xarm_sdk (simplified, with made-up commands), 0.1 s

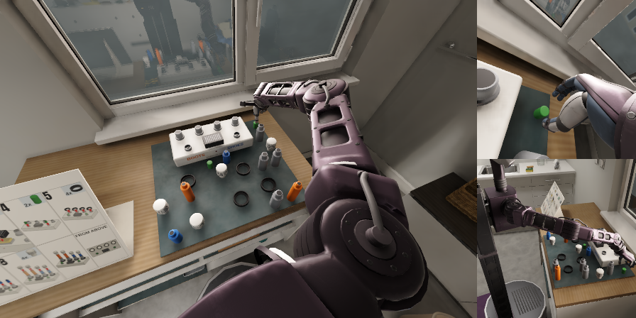R 595 -512 78, 0 0 -100, 77 -64 0, 44, tips 12 11 104, 20 68 105, 5 68 105, -8 34 56, -17 33 50. Base. Head -37 51. Camera 133 -58 589, 49 -37 -79, -60 -80 0
arm.set_servo_cartesian([595.4, -512.0, 78.3, -179.8, 0.1, 50.2])
arm.set_gripper_position(469)
arm.move_thumb(12.4, 10.8, 104.4)
arm.move_index(19.8, 67.9, 105.4)
arm.move_middle(5.5, 67.8, 105.0)
arm.move_ring(-8.3, 33.9, 55.6)
arm.move_little(-17.5, 33.0, 49.9)
base.move(0.0, 0.0, 0.0)
head.move(-36.9, 51.3)

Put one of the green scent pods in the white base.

arm.set_servo_cartesian([595.8, -512.9, 73.2, -179.9, 0.2, 50.2])
arm.set_gripper_position(450)
arm.move_thumb(12.4, 13.2, 104.4)
arm.move_index(19.8, 65.5, 105.4)
arm.move_middle(5.5, 65.4, 105.0)
arm.move_ring(-8.3, 34.3, 55.6)
arm.move_little(-17.2, 32.9, 50.0)
base.move(0.1, 0.0, 0.0)
